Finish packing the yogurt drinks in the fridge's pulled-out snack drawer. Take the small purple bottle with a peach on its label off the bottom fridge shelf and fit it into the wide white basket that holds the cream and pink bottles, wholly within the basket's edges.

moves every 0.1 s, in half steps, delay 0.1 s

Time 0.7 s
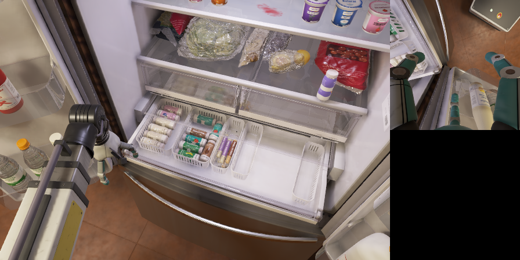C552 R429701378501599511405504470123t500430647i561535647m439535647e426640348

R605492534521528498500t500505500i491495500m509495500
R607492535518528498500t500505500i492495500m508495500
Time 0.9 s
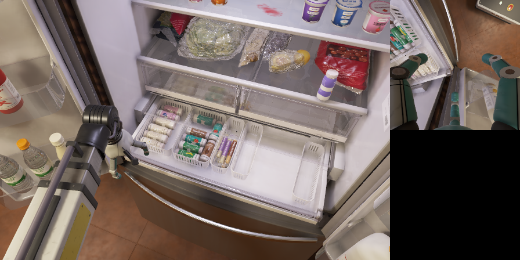C552 R440701382503598518402507480112t500435647i555532647m445532647e433640347

R607492532518528498500t500506500i497498500m503498500
R607490532518528498500t500507500i497498500m503498500
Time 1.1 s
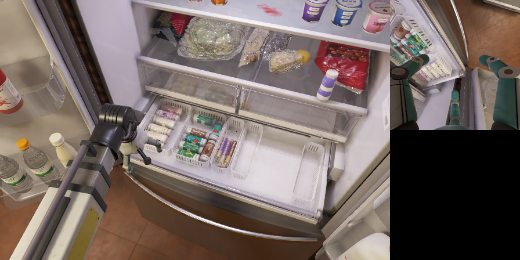C552 R451700385505597524401508490103t500438647i550529647m450529647e441640347

R606488530518526495500t500504500i490494499m510494499
R608488531518526495500t500497500i499500500m501500500
